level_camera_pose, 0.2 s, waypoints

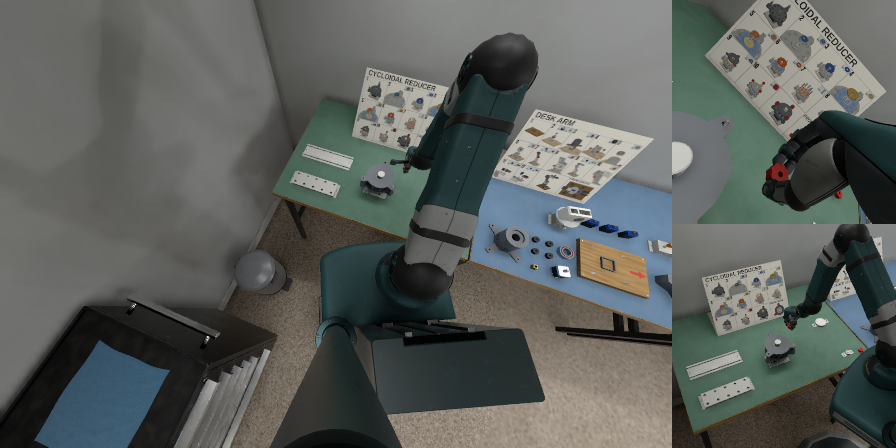R 292 781 557, 1 100 0, 28 0 96, 18, tips 16 29 124, 21 62 125, 4 62 125. Base. Camera 926, 0 93 36, 100 0 0
R573695389501600500528500596018t500500500i500500500m500500500 B500500500

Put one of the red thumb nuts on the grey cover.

R562692397500600500519500598004t501510498i500495499m500496498
